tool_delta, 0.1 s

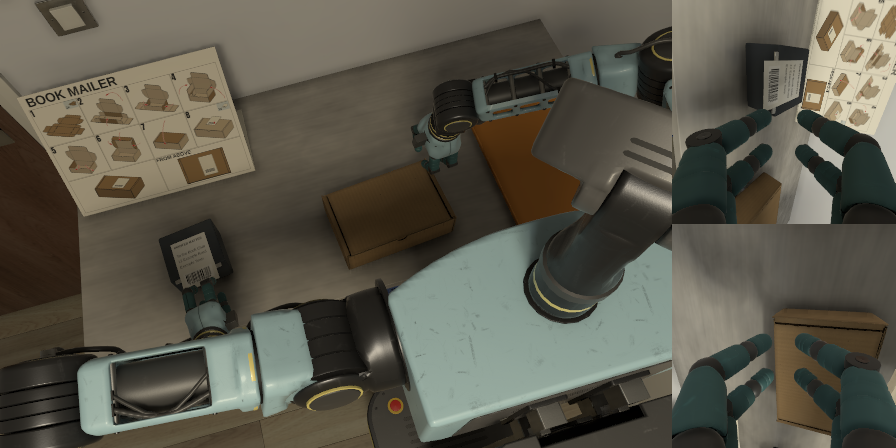R 111 929 604, -9 97 25, 33 26 -91, 19, tips 18 -18 131, 19 17 131, -19 17 131, -19 -18 131. L -322 944 322, -29 56 78, -28 -83 49, 22, tips 18 19 131, 19 -19 131, -19 -19 131, -19 19 131. Base. Camera 1977, -8 90 44, 100 9 0

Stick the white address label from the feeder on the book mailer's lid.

R499500500500500500501t500500500i500500500m500500500r500500500 L517489493512505507499t500500500i500500500m500500500r500500500 B500500500
